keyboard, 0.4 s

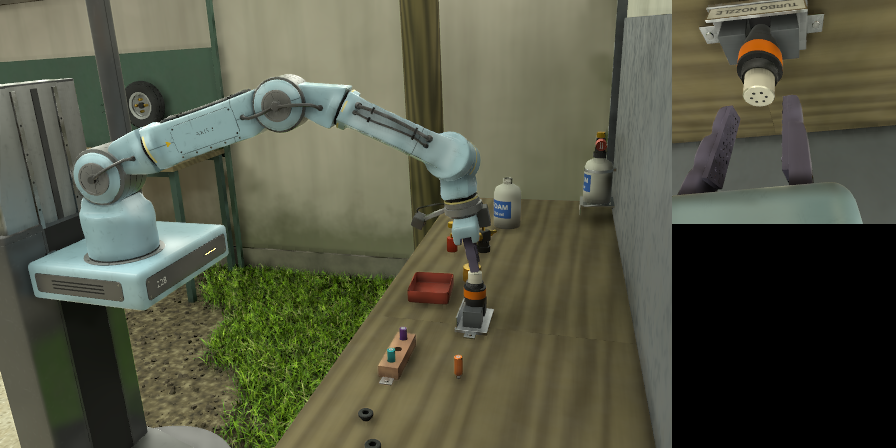R 234 409 1041, 20 98 -4, 23 -1 97, 37. Base. Camera 534, -2 30 95, 100 7 0

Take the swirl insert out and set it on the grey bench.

> f7 s2
